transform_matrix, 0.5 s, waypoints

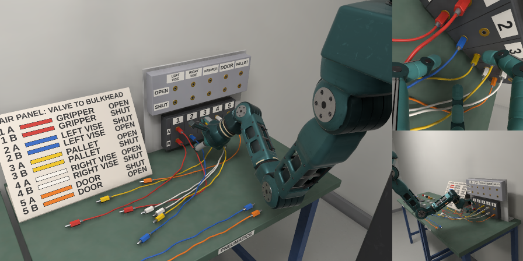R 629 -60 85, 78 -11 -61, 18 -90 40, 63, tips 0 -36 153, 42 24 153, -31 18 152. Base. Camera -265 531 739, 74 -45 -50, -50 -86 5
matrix: 0.594 0.181 0.784 0.629 0.423 -0.899 -0.114 -0.060 0.684 0.399 -0.611 0.085; gripper: 0.063; thumb: 0.000 -0.036 0.153; index: 0.042 0.024 0.153; middle: -0.031 0.018 0.152
base: 0.000 0.000 0.000

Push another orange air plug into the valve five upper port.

matrix: 0.719 -0.354 0.599 0.486 0.040 -0.838 -0.544 -0.040 0.694 0.414 -0.588 0.110; gripper: 0.054; thumb: 0.000 -0.035 0.152; index: 0.031 0.018 0.153; middle: -0.031 0.017 0.152
